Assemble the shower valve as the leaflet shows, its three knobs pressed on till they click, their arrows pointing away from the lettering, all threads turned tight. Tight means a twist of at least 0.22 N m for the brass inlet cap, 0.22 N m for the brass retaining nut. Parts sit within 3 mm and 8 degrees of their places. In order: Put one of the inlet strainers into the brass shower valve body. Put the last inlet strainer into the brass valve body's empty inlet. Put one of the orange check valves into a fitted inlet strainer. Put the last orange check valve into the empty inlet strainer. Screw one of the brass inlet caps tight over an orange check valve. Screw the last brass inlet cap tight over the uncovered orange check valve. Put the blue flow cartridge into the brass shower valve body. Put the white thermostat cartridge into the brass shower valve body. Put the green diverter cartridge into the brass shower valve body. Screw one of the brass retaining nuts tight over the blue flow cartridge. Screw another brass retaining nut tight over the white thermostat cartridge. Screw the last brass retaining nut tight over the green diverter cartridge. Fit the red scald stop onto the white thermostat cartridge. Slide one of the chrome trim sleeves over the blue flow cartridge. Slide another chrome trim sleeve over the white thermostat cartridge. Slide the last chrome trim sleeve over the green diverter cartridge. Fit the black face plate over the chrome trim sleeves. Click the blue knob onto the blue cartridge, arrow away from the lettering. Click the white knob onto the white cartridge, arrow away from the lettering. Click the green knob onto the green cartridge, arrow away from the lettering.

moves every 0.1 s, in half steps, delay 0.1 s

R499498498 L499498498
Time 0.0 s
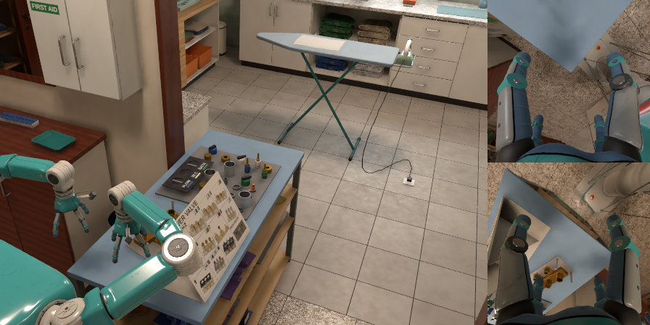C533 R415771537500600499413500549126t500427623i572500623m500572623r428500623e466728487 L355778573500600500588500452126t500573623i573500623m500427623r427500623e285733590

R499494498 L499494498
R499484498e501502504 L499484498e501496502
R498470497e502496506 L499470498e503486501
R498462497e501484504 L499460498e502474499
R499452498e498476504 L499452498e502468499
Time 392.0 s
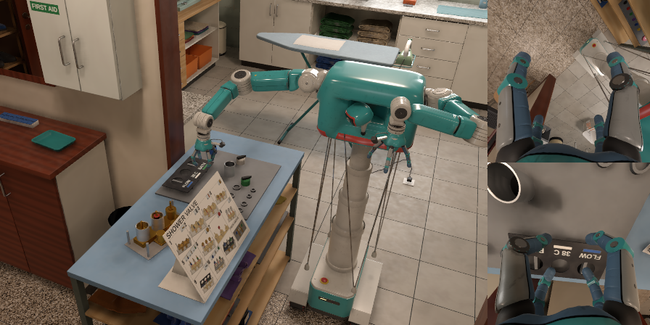C533 R464801712500600500415500448067t500460623i540500623m500540623r460500623e502724766 L642736624501600500407501537126t500573623i573500623m500427623r427500623e712697616

R594526560
R592526560
R583524555
R562518541
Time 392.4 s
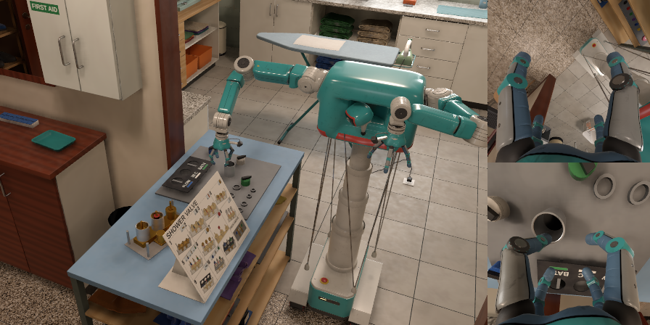C533 R486807726500600500415500448067t500460623i540500623m500540623r460500623e506709780 L642736623501600500407501537126t500573623i573500623m500427623r427500623e712697616

R543512529
R520504515
R506500506
hold
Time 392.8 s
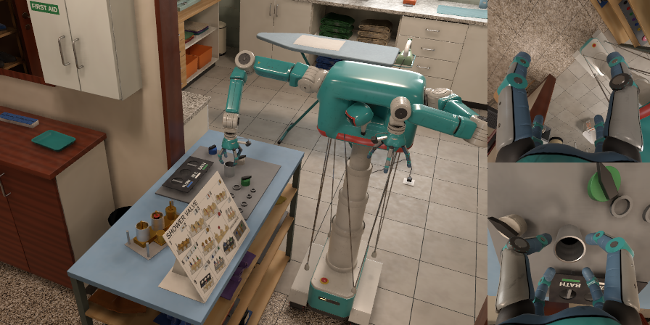C533 R491809730500600500415500448067t500460623i540500623m500540623r460500623e506706781 L642736623501600500407501537126t500573623i573500623m500427623r427500623e712697616

hold
hold
R498514499
R496528499
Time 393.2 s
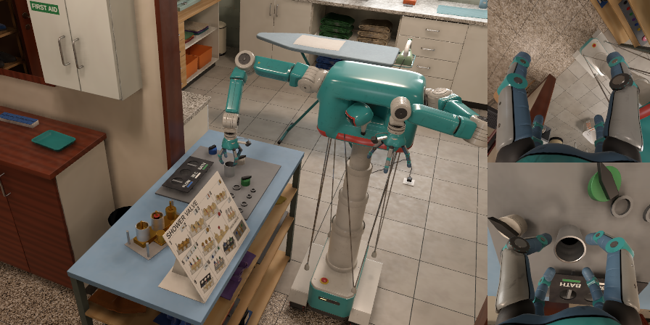C533 R491810730500600500415500448067t500460623i540500623m500540623r460500623e506708781 L642736623500600500407500537126t500573623i573500623m500427623r427500623e712697616

R498532499
R499526502
R501514503
hold
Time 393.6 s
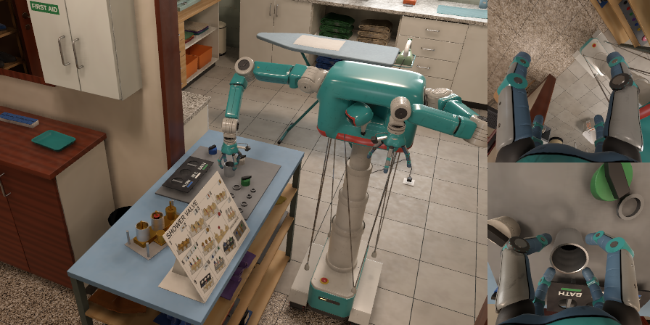C533 R491816730501600500415501448067t500460623i540500623m500540623r460500623e507715782 L642736623501600500407501537126t500573623i573500623m500427623r427500623e712697616

hold
Rt500504500i496500500m500496500r504500500
Rt500505500i495500500m500495500r505500500
Ri495500500m500495500r505500500
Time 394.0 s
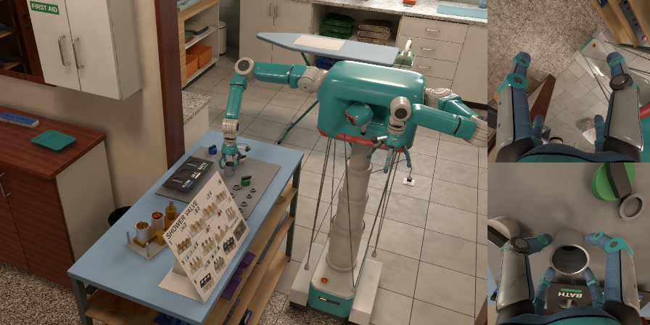C533 R491816730500600500415500448061t500463623i537500623m500537623r462500623e507715782 L642736623501600500407501537126t500573623i573500623m500427623r427500623e712697616

R500498500t500505500i495500500m500495500r505500500
Rt500505500i495500500m500495500r505500500
Rt500505500i495500500m500495500r505500500
Rt500504500i495500500m500495500r505500500
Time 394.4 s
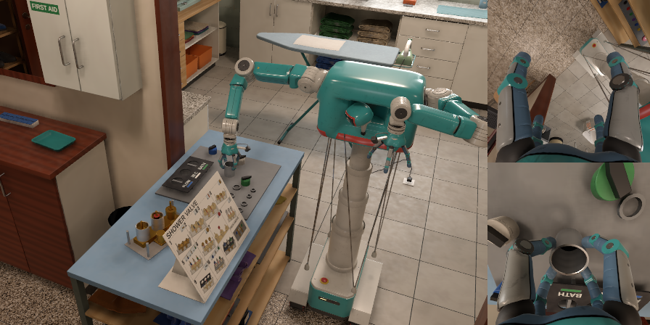C533 R491816730500600500415500448052t500468623i533500623m500533623r467500623e507715782 L642736623501600500407501537126t500573623i573500623m500427623r427500623e712697616

Rt500501500i499500500m500499500r501500500
Rt500506498i490500497m500491497r509500497
Rt500512496i482500494m500482494r518500494
Rt500517493i476500490m500476490r524500490
Rt500516494m500477491r523500491
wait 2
R500478500
R494458494
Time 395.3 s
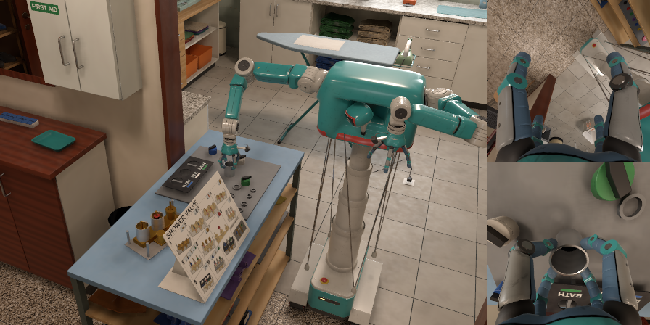C533 R491816730500600500415500448047t500470622i531500623m500530623r470500623e507715782 L642736623501600500407501537126t500573623i573500623m500427623r427500623e712697616

R473444474
R450440454
R432440438
R428444432
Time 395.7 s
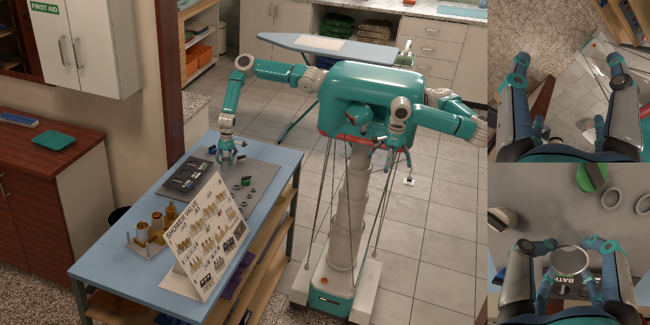C533 R485806724500600500415500448047t500470622i531500623m500530623r470500623e506710779 L642736623500600500407500537126t500573623i573500623m500427623r427500623e712697616

R428446432
R428446432
R431446435
R438450440
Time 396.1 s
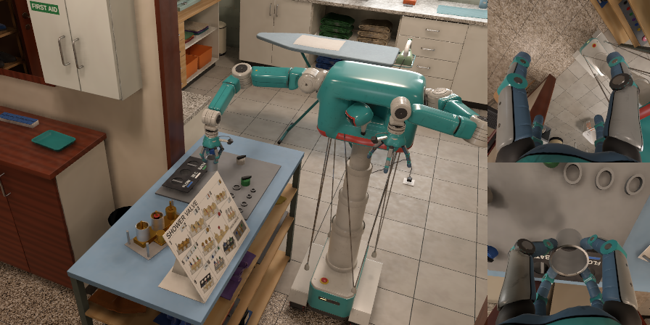C533 R467793707501600500415501448047t500470622i531500623m500530623r470500623e502721765 L642736623500600500407501537126t500573623i573500623m500427623r427500623e712697616

R452462455
R468474470
R485486487
hold
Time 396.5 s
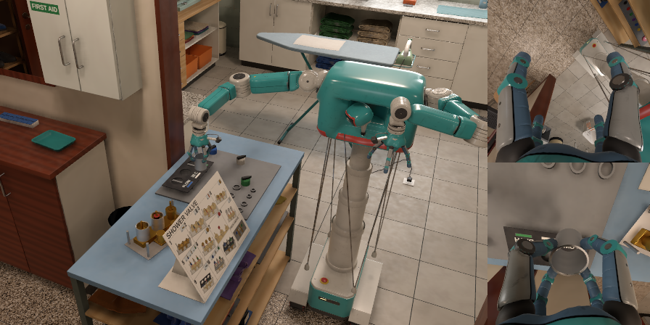C533 R457786698500600500415500447047t500470622i531500623m500530623r470500623e500724755 L642736623501600500407501537126t500573623i573500623m500427623r427500623e712697616

hold
R499496502
B507500500
B518500500
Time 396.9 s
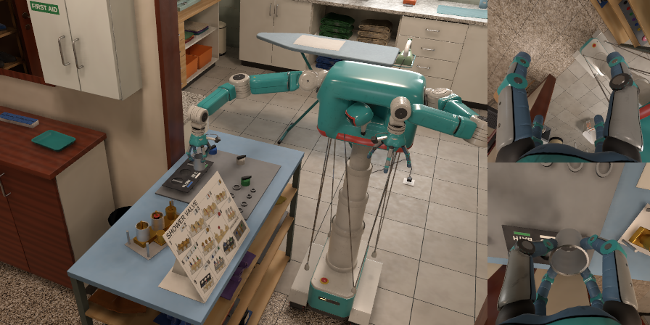C533 R457786698500600500415500447047t500470622i531500623m500530623r470500623e500724754 L642736623501600500407501537126t500573623i573500623m500427623r427500623e711697615

B530500500
B541500500
R499500496 B550500501
B557500501
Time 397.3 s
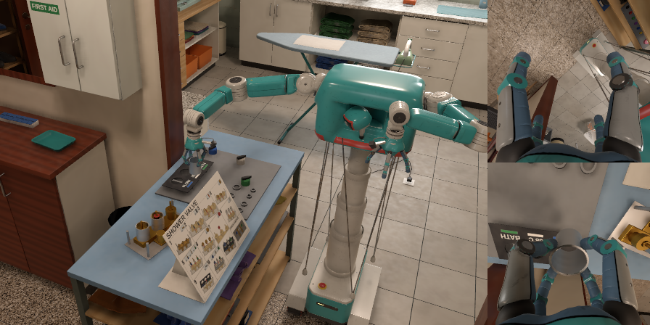C533 R451786684500600500415500448047t500470622i531500623m500530623r470500623e494724739 L636736609500600500407501537126t500573623i573500623m500427623r427500623e705697599

B562500501
B564500501
B563500501
B559500501
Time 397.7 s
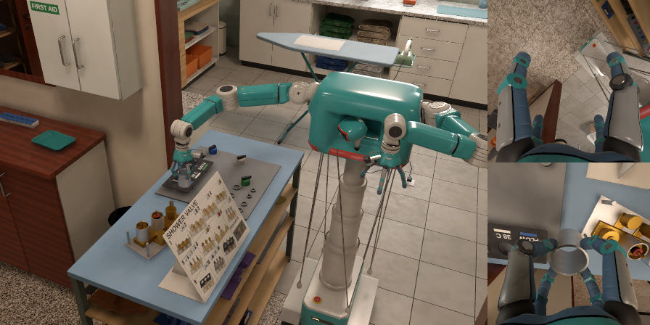C533 R441786659500600500415500448047t500470622i531500623m500530623r470500623e484724714 L626736584501600500407501537126t500573623i573500623m500427623r427500623e695697574

B552500501
B542500501
B531500501
B519500501
